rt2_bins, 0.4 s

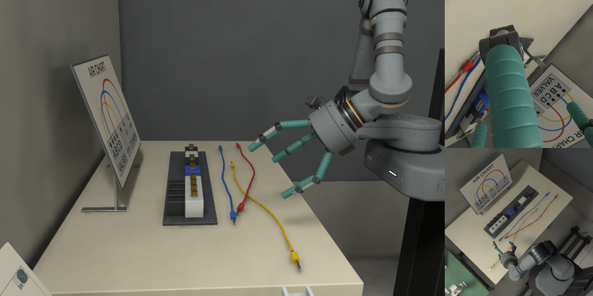R 486 159 149, 73 -25 -63, 35 93 5, 128. Camera 680 992 442, -10 -95 -28, -99 10 3

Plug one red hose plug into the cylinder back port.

0 128 128 102 128 128 128 0
